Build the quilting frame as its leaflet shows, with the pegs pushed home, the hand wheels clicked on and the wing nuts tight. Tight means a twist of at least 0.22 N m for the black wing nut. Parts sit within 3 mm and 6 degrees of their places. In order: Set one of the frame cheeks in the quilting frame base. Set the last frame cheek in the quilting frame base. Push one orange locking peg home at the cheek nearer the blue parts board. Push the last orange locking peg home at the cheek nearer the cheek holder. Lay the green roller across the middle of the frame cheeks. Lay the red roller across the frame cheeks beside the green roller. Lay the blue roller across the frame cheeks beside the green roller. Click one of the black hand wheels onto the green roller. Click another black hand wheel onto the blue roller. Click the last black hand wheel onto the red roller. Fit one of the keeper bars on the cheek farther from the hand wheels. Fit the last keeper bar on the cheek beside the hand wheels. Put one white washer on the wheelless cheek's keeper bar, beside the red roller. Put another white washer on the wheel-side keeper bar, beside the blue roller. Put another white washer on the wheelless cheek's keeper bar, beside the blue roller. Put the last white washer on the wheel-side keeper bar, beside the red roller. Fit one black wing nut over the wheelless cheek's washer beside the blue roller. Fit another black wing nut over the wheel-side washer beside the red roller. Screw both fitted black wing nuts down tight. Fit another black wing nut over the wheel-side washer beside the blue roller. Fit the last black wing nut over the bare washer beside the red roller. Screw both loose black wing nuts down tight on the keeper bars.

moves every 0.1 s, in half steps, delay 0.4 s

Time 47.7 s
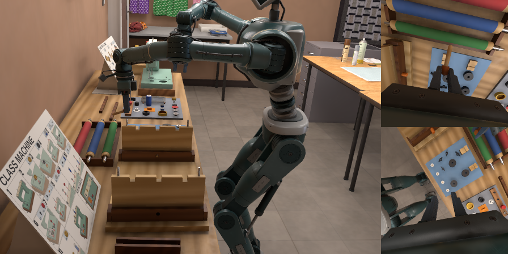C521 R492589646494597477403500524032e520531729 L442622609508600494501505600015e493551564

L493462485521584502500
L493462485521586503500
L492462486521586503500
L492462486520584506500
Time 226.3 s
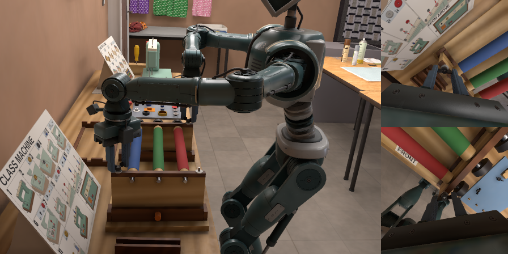C521 R503613567499600501422499562033e508552641 L458613471499600502578499563033e533554459

R499500498500616500500 L498500501501616502500
R497500499500574500500 L498500501501574502500
R498500501 L500500500501528502500
hold
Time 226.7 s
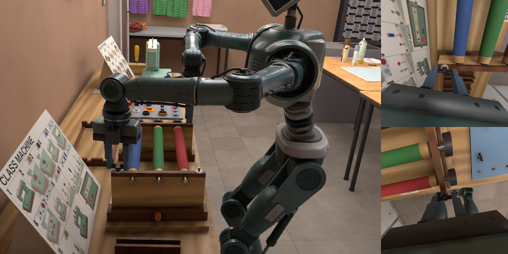C521 R503613566499600501500499600033e508551641 L458613471500600502598500478033e532554460

hold
L500500500501500502500
R498500501501500502510 L500500500501500502510
R498500501501500502509 L500500500501500502509
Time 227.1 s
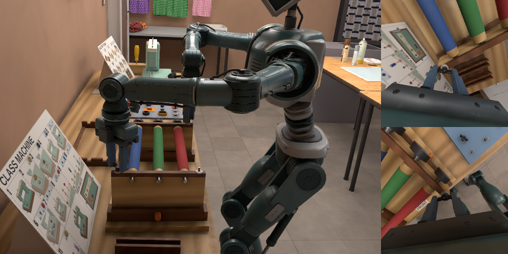C521 R503613566499600501542499591033e508550640 L458613471501600502579500439033e531555460

R502500499500500500500
R502500499
R502500499500492500500 L500500500500492500500
R500500500500454500500 L500500500500454500500
R500500500500414500500 L500500500500414500500e500494500
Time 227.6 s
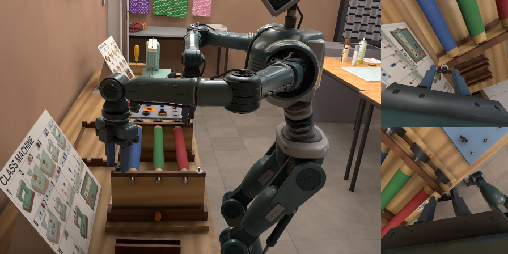C521 R502613566498600502543499590042e508550640 L458613471500600502579501439042e532555460

R500500500500394500500 L500500500502392499500
R500500500500390500500 L502500499502388499500
R498500501500390500500 L502502499501386497500
R498500501500388500500 L500500500499386498500
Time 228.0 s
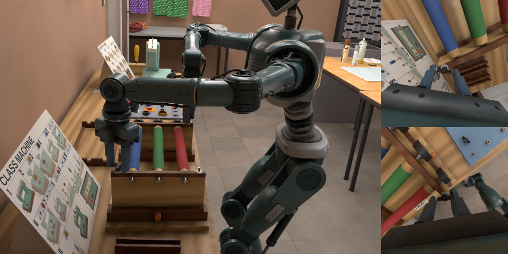C521 R503613566498600502530499595042e508550640 L458613471500600502586501450042e532555460

R501500502500390500500 L501500502499388498500
R500500500500390500500 L503500501500388500500e502494499
R500500500500390500500 L502500499500386500500
R500500500500390500500 L500498500500386500500
